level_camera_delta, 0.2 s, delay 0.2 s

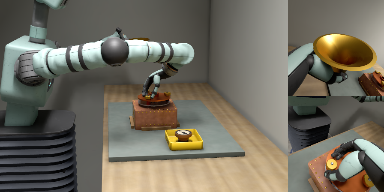R 16 381 1504, -35 89 -30, -50 9 86, 36, tips 12 16 104, 20 62 105, 6 66 105. L -23 284 1970, 9 31 -95, -100 0 -9, 27, tips 13 -19 105, 20 -58 105, 5 -60 105. Base. Camera 1363, 0 25 97, 100 1 0

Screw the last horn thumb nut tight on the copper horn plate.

R499501500499471499505t500499500i500500500m499510502 L500500500500500500485t501487497i499506499m500507498 B500500500
